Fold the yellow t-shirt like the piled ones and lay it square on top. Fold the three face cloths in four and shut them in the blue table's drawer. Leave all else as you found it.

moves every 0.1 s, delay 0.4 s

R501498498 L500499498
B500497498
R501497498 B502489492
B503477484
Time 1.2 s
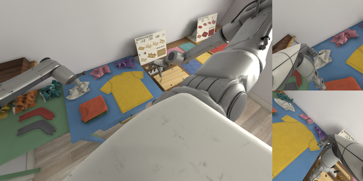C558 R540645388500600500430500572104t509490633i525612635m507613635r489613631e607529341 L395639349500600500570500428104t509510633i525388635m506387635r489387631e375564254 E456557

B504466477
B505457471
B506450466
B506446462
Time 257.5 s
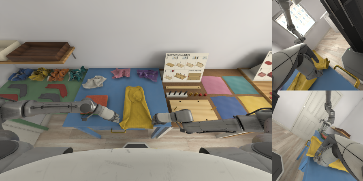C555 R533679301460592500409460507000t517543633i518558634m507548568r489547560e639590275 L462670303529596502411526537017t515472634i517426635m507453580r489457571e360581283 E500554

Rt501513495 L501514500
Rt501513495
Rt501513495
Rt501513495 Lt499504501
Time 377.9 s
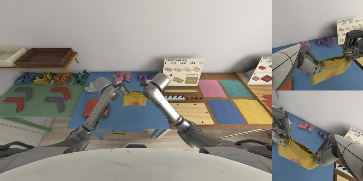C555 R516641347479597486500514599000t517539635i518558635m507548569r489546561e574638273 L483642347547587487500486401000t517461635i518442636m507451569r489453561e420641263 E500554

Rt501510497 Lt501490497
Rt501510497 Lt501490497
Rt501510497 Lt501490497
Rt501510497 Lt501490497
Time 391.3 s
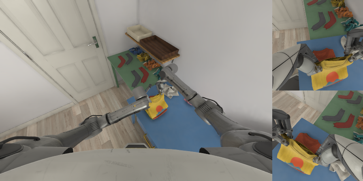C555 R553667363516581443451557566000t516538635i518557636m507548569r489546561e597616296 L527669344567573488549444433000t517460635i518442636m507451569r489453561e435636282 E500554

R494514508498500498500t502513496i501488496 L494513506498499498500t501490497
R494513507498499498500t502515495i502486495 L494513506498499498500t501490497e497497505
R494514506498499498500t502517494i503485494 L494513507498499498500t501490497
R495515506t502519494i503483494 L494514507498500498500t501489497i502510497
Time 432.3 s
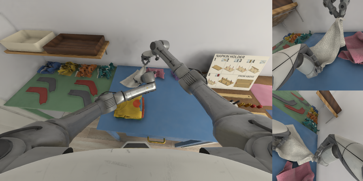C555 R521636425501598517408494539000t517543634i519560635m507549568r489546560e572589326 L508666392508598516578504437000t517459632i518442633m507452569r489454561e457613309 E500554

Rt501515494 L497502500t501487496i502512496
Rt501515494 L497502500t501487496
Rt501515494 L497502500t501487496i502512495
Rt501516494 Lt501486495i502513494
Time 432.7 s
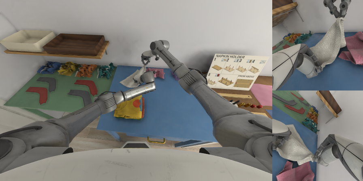C555 R521635425501598517408494539000t517543634i519560635m507549568r489546560e572589326 L508666393508598516578504437000t517459632i518442633m507452568r489453561e457613309 E500554

Rt501516494 Lt501486495
Rt501515494 Lt501486495
Rt501515494 Lt501486495
Rt501515494 Lt501486495
Rt501516494 Lt501486495
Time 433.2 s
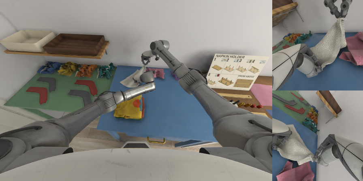C555 R521635425501598517408494539000t517543634i519560635m507549568r489546560e572589326 L507666393508598516578504437000t517459632i518442633m507452568r489454560e457613309 E500554

Rt501516494 Lt501486495
Rt501515494 Lt501486495
Rt501515494 Lt501486495
Rt501515494 Lt501486495
Rt501516494 Lt501486495
Rt501516494 L498500499t501486495
Rt501515494 L498497499t501486495
Rt501515494 L498493498t501486495
Rt501515494 L499490497t501486495
Rt501516494 L500489497t501486495
Rt501516494 L500489498t501486495
Rt501515494 L499490498t501486495
Rt501515494 L499494499t501486495i502514495
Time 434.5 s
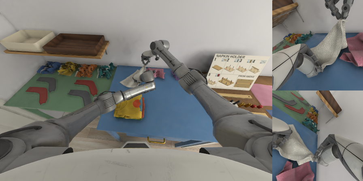C555 R521636424501598517408494539000t517543634i519560635m507549568r489546560e572589325 L507664392508598516578504438000t517458632i518442633m507452568r489454560e456613309 E500554

Rt501515494 Lt501485495
Rt501516494 Lt501485495
Rt501516494 Lt501484495i502515494
Rt501515494 Lt501486495
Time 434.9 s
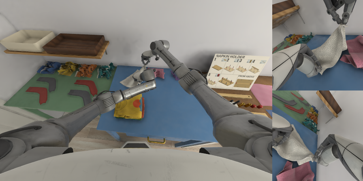C555 R521636424501598517408494539000t517543634i519560635m507549568r489546560e572589325 L507660392508598516578504437000t517458633i518442633m507452568r489454560e455613309 E500554

Rt501515494 Lt501486495i503514494
Rt501515494 Lt499503502i499497502m500501513r500503512
Rt501516494 Lt500501502i500499502
Rt501516494 Lt500500501i499501501
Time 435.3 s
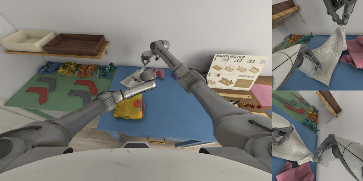C555 R521636424501598517408494539000t517543634i519560635m507549568r489546560e572589325 L507660392508598516578504438000t518455632i518445634m507452568r489454560e455613309 E500554

Rt501515494 Lt500500501i500501500
Rt501515494 L500497498500503500500t499503500i499496500
R499499498t501515494 L501495497500507500500t500499500i499499500
R499500497t501516494 L502494497500509500500t499502500i499496500
Rt501516494 L503495497500510500500t500500499i500499500
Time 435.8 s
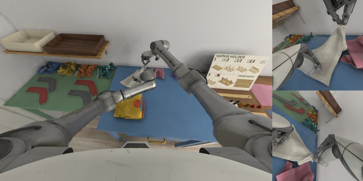C555 R521636424501598517408494539000t517543634i519560635m507549568r489546560e572589325 L507660392508598516578504438000t517457634i518443636m507453580r489457571e455613309 E500554

Rt501515494 L502495497499511500500t499504500i499496500
R500499498t501515494 L502496498499511500500t500501500i500498500
R499500498t501515494 L502496498500510500500t500503500i500497500
Rt501516494 L501496498500510500500t500501500i500500499e489497504
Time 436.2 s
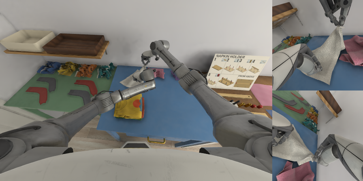C555 R521636424501598517408494539000t517543634i519560635m507549568r489546560e572590325 L508659391509598516573504431000t517458635i517441636m507453581r489457572e453613309 E500554

R499499498t501516494 L502496498500511500500t499504500i499497500e488496505
R499499497t501515494 L502497498500511500500t500501500i500499500
R500500497t501515494 L501498499499510500500t499504500i499496500
Rt501515494 L501498499499510500500t500501500i500499500
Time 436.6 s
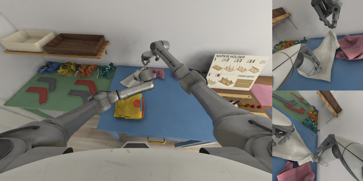C555 R521636424501598517408494539000t517543634i519560635m507549568r489546560e572590325 L509658391511599513561504421000t517461634i517438636m507453581r489457572e448614310 E500554

R500500498t501516494 L502499499500512500500t499504500i499496500
R499501497t501516494 L502501499500514500500t500501500i500499500
R499501497t501515494 L501504501500515501500t499504500i499496500
R499501497t501515494 L502506501500516501500t500500499i500499500
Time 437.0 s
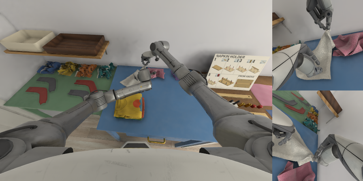C555 R521637424501598517408494539000t517543634i519560635m507549568r489546560e572590325 L510657390512599511548504412003t516463634i517436635m507453581r489457572e443613311 E500554

R499501497t501515494 L502508501500515500500t500503500i500496500
R500501497t501516494 L501509501500513500500t499506500i500494500
R500501497t501516494 L500511500500508500500t499509500i500490500e495498502
R500501497t501515494 L499513499
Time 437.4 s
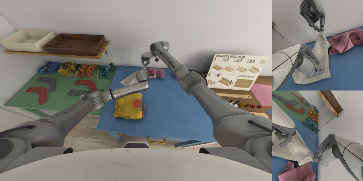C555 R521637423501598517408494539000t517543634i519560635m507549568r489546560e573591324 L511658390513599508530504405007t516466634i517433635m507453581r489457572e438612312 E500554

R500501497t501515494 L499510499
Rt501515494
Rt501516494 L500500499
Rt501516494
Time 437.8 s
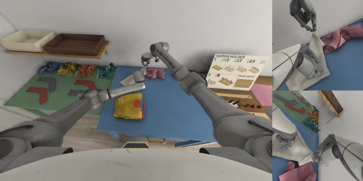C555 R521638423501598517408494539000t517543634i519560635m507549568r489546560e573592324 L512662391513599505512504401017t515472634i517427635m507453581r489457572e434611312 E500554

Rt501515494
Rt501515494 L499499499500501500500t500501501
Rt501515494
R498498498t501516494 L500500499500500500500
Rt501516494 Lt500501500
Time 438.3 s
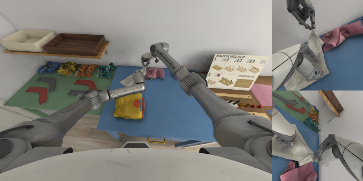C555 R521639422501598517408494539000t517543634i519560635m507549568r489546560e573592324 L512665391513599505512504401022t514476634i517422635m507453581r489457572e435612312 E500554

Rt501515494
Rt501515494
Rt501515494 Lt500502500
Rt501516494
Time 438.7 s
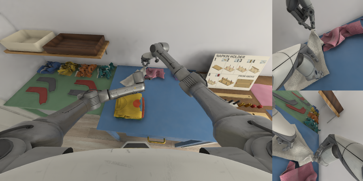C555 R521638422501598517408494539000t517543634i519560635m507549568r489546560e573592324 L512665391513599505512504401022t514476634i517422635m507453581r489457572e434612312 E500554

Rt501516494 L499500499
Rt501515494 L499501499
Rt501515494 L499502498
Rt501515494
Rt501516494 L499502499
Rt501516494 Lt500500501i500502500
Rt501515494 L499503500t500496500i500504500m500500499r500500499
Rt501515494 L499503501t501489498i501510498m500500497r500500497
Rt501515494 L499503501t502482496i502517496m500500496
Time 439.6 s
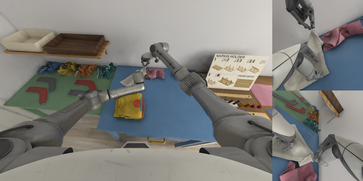C555 R521638423501598517408494539000t517543634i519560635m507549568r489546560e573592324 L512665391513599505512504401022t514476634i517422635m507453581r489457572e434612312 E500554

Rt501516494 L499502502t502482496i502515496r500500497
Rt501516494 L499501502t501488497i501510497m500500497r500500497
Rt501515494 L499501501t499493498i500506499m500500497r500500497
Rt501515494 L499501501t499494498m500500497r500500497
Rt501515494 Lt499493498i500506499m500500497r500500497
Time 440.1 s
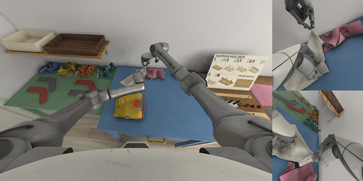C555 R521638423501598517408494539000t517543634i519560635m507549568r489546560e573592324 L512665392513599505511503401009t516467633i518432634m507453578r489456569e435612312 E500554

Rt501516494 L499501501t500493498m500500497r500499497
Rt501516494 L499502502t500491498i501507498m500500497r500499497
Rt501515494 L499502502t500490498m500500497r500499497
Rt501515494 L499502502t500490498i501507498m500500497r500499498
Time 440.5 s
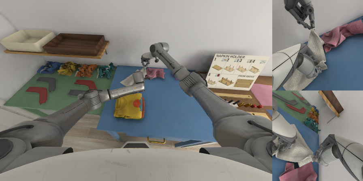C555 R521638423501598517408494539000t517543634i519560635m507549568r489546560e573592324 L512666392513599505512504401000t517460631i518439632m507453574r489456566e435612312 E500554

Rt501515494 L499502502t500490497i501508497m500499497
Rt501516494 L499502502t500489497i501509497r500498499
Rt501516494 Lt500489497
Rt501515494 L499502501t500489497
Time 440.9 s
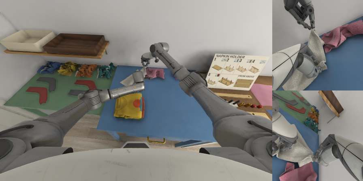C555 R521638423501598517408494539000t517543634i519560635m507549568r489546560e573592324 L512666393513599505512504401000t517460632i518440633m507452571r489455562e435612312 E500554

Rt501515494 L499501502t501489496i502510496
Rt501515494 Lt501488496
Rt501516494 L499502501t501488496
Rt501516494 Lt500489496
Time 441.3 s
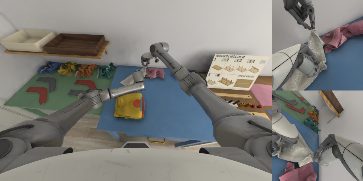C555 R521638423501598517408494539000t517543634i519560635m507549568r489546560e573592324 L512666394513599505512504401000t517459632i518440633m507451568r489453560e436611313 E500554

Rt501515494 L499501500t500489496
Rt501515494 Lt500489496
Rt501515494 Lt500489496
Rt501516494 Lt500489496
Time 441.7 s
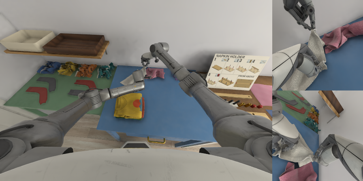C555 R521638423501598517408494539000t517543634i519560635m507549568r489546560e573592324 L511666395513599505512504401000t517459633i518440633m507451568r489453560e436611313 E500554

Rt501516494 Lt500489496
Rt501515494 Lt500489496
Rt501515494 Lt500489496
Rt501515494 Lt500489496
Rt501516494 Lt500489496
Rt501516494 Lt500489496
R502499498t501515494 L499499499500501500500t500489496
R507498496500502500500t501515494 L498491498499504500500t500489496
R512497494500504500500t501515494 L497483497499507500500t500489496
R514495492500504501500t501516494 L496478496499507500500t500489496
R512495491500504501500t501516494 L496478495499506500500t500489496
R511495492500503500500t501516494 L496479495499507500500t500489496
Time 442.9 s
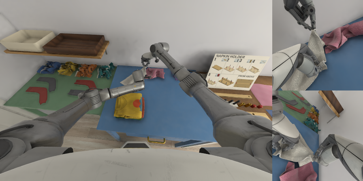C555 R522638422501598517408494539000t517543634i519560635m507549568r489546560e573592324 L511665395513599505510503401000t517458632i518440633m507451568r489453560e436611313 E500554

R509496492500503500500t501516494 L497481496500509499500t500489496
R508496493500504501500t501516494 L496482497501512499500t500489496e483487506
R508495493499504501500t501516494 L496483496501515499500t500489496
R507494493499504501500t501516494i501485494 L495482496501516499500t500489496
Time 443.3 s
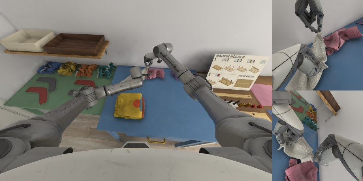C555 R527637420502598517411493545000t517543634i519560635m507549568r489546560e579595321 L510657393514599502501502400000t517458632i518440633m507451568r489453560e430608315 E500554

R507494492499504501500t501516494 L494482495500516499500t500489496
R508494491499504501500t501516494 L494480495501516499500t500489496
R508493491499503502500t501515494 L494479495501516499500t500489496
R507492491499503502500t501515494 L494479495501515499500t500489496
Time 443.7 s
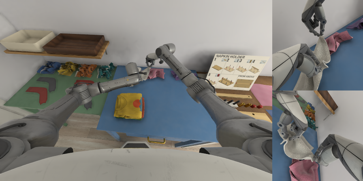C555 R531636417501599517413493549000t517543634i519559635m507549568r489546560e584598318 L508650392515599501482503402000t517458632i518440633m507451568r489453560e423604316 E500554

R507493491499503501500t501516494 L494479495500515498500t500489496
R508493491499504501500t501516494 L494479495500514498500t500489496
R508492491499504501500t501515494 L493479495501513499500t500489496
R507493491499503501500t501515494 L493479495501513499500t500489496
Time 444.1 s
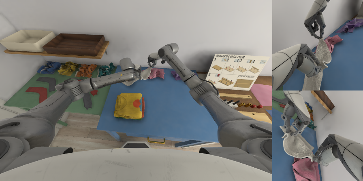C555 R534633414500599515416492554000t517543634i518559635m507549568r489546560e588600315 L506642390516599499460505409000t517458632i518440633m507451568r489453560e414597318 E500554

R506494492500502501500t501515494 L495481495500512499500t500489496e489478506
R504496495t501515494 L497488497t500489496e495485505
Rt501515494 L499496498500502500500t500489496
R500499499t501515494 Lt500489496i501510497
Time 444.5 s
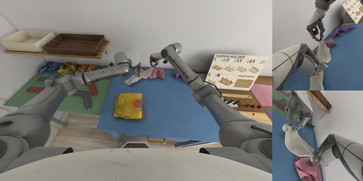C555 R537630410499599514420491559000t517543634i518559635m507549568r489546560e592602312 L504634388517599497442507419000t517458632i518440633m507451568r489453560e407589320 E500554

Rt501515494 Lt500489496
Rt501515494 Lt501489496
Rt501515494 Lt501488496i502511496
Rt501515494 L499498499t501487496
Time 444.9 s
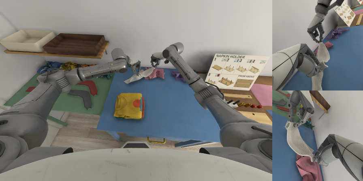C555 R539629409499599514420490560000t517543634i518559635m507549568r489546560e594602311 L503630388517598496436508424000t517458632i518440633m507451568r489453560e403583321 E500554

R500494499t501515494e498494503 L499495499t501487496e502495501
R500487499t501515494e498487503 L500488499t501487496e502488501
R499480499t501515494e497480503 L500480498t501487496e502481501
R499475498t501515494e497476503 L500474498t501487496i502512496e502477502
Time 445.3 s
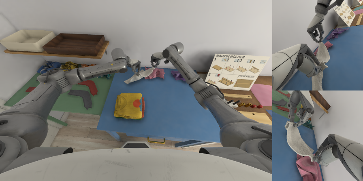C555 R539629409499599514420490560000t517543634i518559635m507549568r489546560e594602311 L503630387517598496436508424000t517459633i518441633m507452568r489453560e403584321 E500554

R499471498t501515494e498474503 L499471499t501487495e502475502
R500474499t501515494e498476503 L499475499t501487495e502477502
R500478499t501515494e497478503 L500479499t501486495i502513495e502479501
R500480499t501515494e497479502 L500481499t501486495e503480501
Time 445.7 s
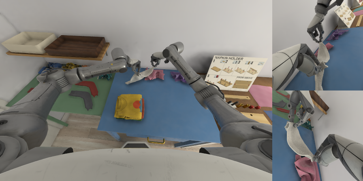C555 R539629409499599514420491560000t517543634i518559635m507549568r489546560e594603311 L503629387517598496436508424000t517458633i518440634m507452568r489453560e403584321 E500554

R499478499t501515494e497477502 L500478499t501486495e503479501
R499477498t501515494e497477502 L499477498t501486495e502478501
R500477498t501515494e497477502 L499477498t501486495e502478501
R500477498t501515494e497477503 L500478498t501486495e503478501
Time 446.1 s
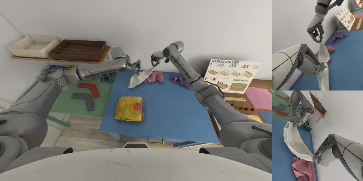C555 R539627409499599514420491560000t517543634i518559635m507549568r489546560e595603311 L503628388517598496436508424000t517458633i518440634m507452568r489453560e403583321 E500554

R500480499t501515494e497477502 L500480499t501486495e503479501
R499486499t501515494e497481501 L500486499t501486495e503483500
Rt501515494 Lt501486495e503492500
R500498499t501515494 L500498499t501486495
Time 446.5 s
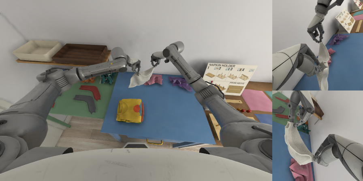C555 R539628409499599514420490560000t517543634i518559635m507549568r489546560e594603311 L503628387517598496436508424000t517458633i518440634m507452568r489453560e403584321 E500554

Rt501515494 Lt501486495
Rt501515494 Lt501486495
R500498498t501515494 Lt501486495
Rt501515494 Lt501486495
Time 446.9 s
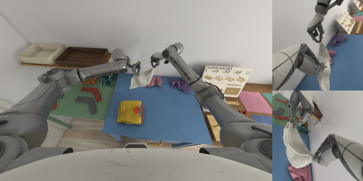C555 R539630409499599514420490560000t517543634i518559635m507549568r489546560e594602311 L503630387517598495436508424000t517458633i518440634m507452568r489453560e403584321 E500554

R500498497500501500500t501515494 Lt501486495
R503499492499504500500t501515494 L501498496501505500500t501486495
R507499484498507501500t501515494 L503498494502512500500t501486495
R509498479497509503500t501515494 L504498493503516500500t501486495
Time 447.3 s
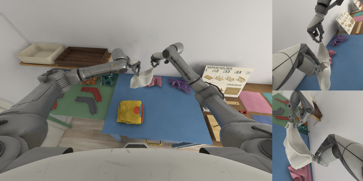C555 R539629409499599514420490560000t517543634i518559635m507549568r489546560e594602310 L503630387517598495436508424000t517458633i518440634m507452568r489453560e403584321 E500554

R510498477497510503500t501515494 L505498493504517500500t501486495
R510499477497510502500t501515494 L505498493504517500500t501486495
R510499478496510502500t501515494 L504498493503517500500t501486495
R509499479496510503500t501515494 L504498493502517500500t501486495
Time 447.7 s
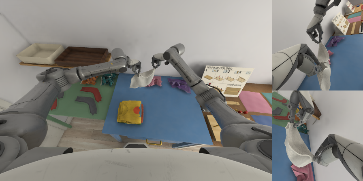C555 R541629405499599512425491565000t517543634i518559635m507549568r489546560e596604308 L504630386516599496428509432000t517458633i518440634m507452568r489453560e403582321 E500554

R509499479497510502500t501515494 L504498493503516500500t501486495
R510499478497510502500t501515494 L504498493503516500500t501486495
R510498478497510502500t501515494 L504498493503517500500t501486495
R510499478496510502500t501515495 L505497492503517500500t501486495
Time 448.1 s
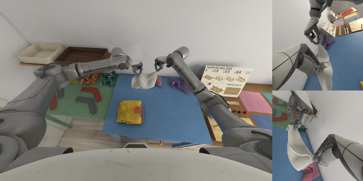C555 R545629395496600508436491576000t517543633i518559635m507549568r489546560e601610300 L505630384515599497413512452000t517458633i518440634m507452568r489453560e403577323 E500554

R509499478496510502500t501513495i502488495r500501500 L504498492503517500500t501486495
R509499478496510503500t501512495 L504498493503517500500t501486495
R508499481497508502500t499497502i499503502m500498513r500497511 L503499494503514500500t501486495
R504499489t500500502i500500502 L502498496502508500500t501486495
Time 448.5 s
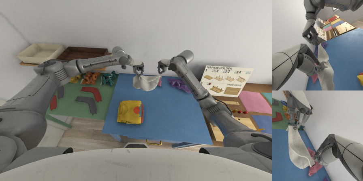C555 R549629386493600505449493585000t518546633i518557634m507549568r489546560e604614293 L507629382515599498404514475000t517458633i518440634m507452568r489453560e405574325 E500554

R501499496499501500500i500499501 Lt501486495
R499499499t500502499i500497499 Lt501486495
Rt501510496i502489496m500501498r500500499 Lt501486495
Rt501509497i502490497m500500496r500500497 Lt501486495
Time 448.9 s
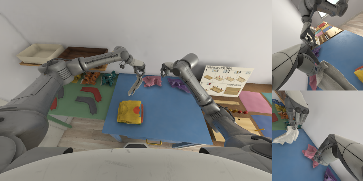C555 R553629378490600501460495592000t518544634i518558635m507547574r489544566e606618286 L509629379515599499401515497000t517458633i518440634m507452568r489453560e408574327 E500554

Rt501505499i501494499 Lt501486495
Rm500500497r500500497 Lt501486495
Ri501495498m500500497r500500497 Lt501486495
Rt501504499i501496499r500501498 Lt501486495
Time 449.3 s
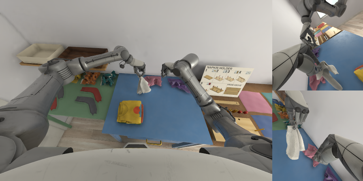C555 R553629378490600500461496592000t518545634i518557635m507547579r489543571e607618286 L509629379514599499401514498000t517458633i518440634m507452568r489453560e409574327 E500554

Rm500500499 Lt501486495
Rt500502499i499501500m500500502r500500502 Lt501486495
Rt501504498i500497499m500500503 Lt501486495
Rr500500502 Lt501486495
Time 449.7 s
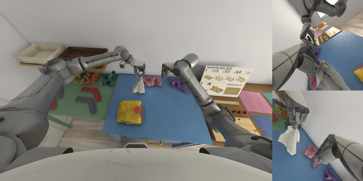C555 R553629378490600500460496592000t517544635i518556636m507547575r489543566e607618286 L509629379514599499401514498000t517458633i518440634m507452568r489453560e409574327 E500554

Lt501486495
Lt501486495
Lt501486495i502514495
Lt501486495
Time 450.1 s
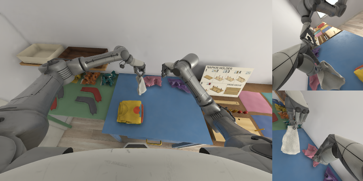C555 R553629378490600500460496592000t517543635i518555636m507547577r489544568e607618286 L509629379514599499401514498000t517458633i518440634m507452568r489453560e409574327 E500554

Lt501486495
Rm500500499 Lt501485495
Ri501499499 Lt501485495
Lt501485495
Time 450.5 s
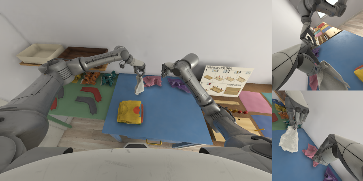C555 R553629378490600500460496592000t517543635i518555636m507547577r489544568e607618286 L509629379514599499401514498000t517458634i518440634m507452568r489453560e409574327 E500554

Rt501504499 Lt501485494
Rt501503499i500501500m500500501 Lt501485494i502515494
Rm500500502r500500501 Lt501485494
Rt501503499i500502501 Lt501485494
